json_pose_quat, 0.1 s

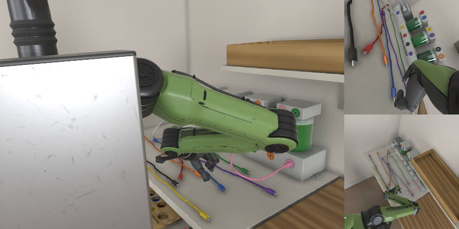R 236 -439 54, -29 -41 -86, 70 -70 10, 14, tips 17 26 107, 17 67 108, 7 44 74, -10 41 66. Base. Camera -450 -38 508, 89 -35 -28, -38 -92 -6
{"arm": {"position": [0.236, -0.439, 0.054], "rotation": [0.143, 0.897, 0.357, -0.217], "gripper": 0.014, "thumb": [0.017, 0.026, 0.107], "index": [0.017, 0.067, 0.108], "middle": [0.007, 0.044, 0.074], "ring": [-0.010, 0.041, 0.066]}, "base": [0.000, 0.000, 0.000]}

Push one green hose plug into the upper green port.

{"arm": {"position": [0.238, -0.444, 0.054], "rotation": [0.147, 0.897, 0.352, -0.222], "thumb": [0.018, 0.026, 0.107], "ring": [-0.010, 0.041, 0.065]}}
